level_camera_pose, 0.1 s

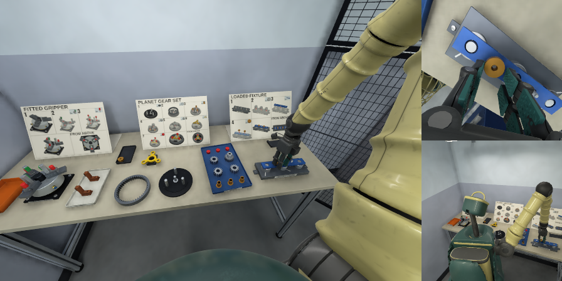R 346 565 504, -1 100 -1, 89 1 46, 34. Head -24 40. Camera 651, 0 64 77, 100 0 0
R587641376499600499589501546034 E500500

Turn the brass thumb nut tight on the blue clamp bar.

R584641382499600499589501546033
